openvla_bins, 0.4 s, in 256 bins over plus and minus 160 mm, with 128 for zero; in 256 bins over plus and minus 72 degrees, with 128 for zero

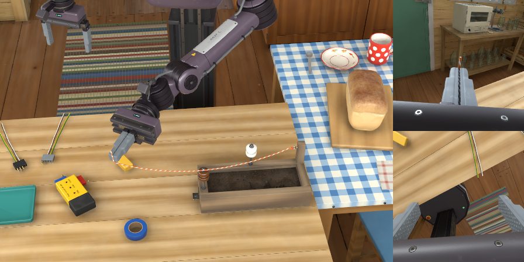R -360 -247 1822, 2 74 67, -94 -21 26, 110. L -186 55 1479, -44 70 -56, -89 -29 34, 1. Camera 1346, -2 -74 -67

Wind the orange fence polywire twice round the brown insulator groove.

128 128 128 128 128 128 255 128 130 128 128 128 128 0
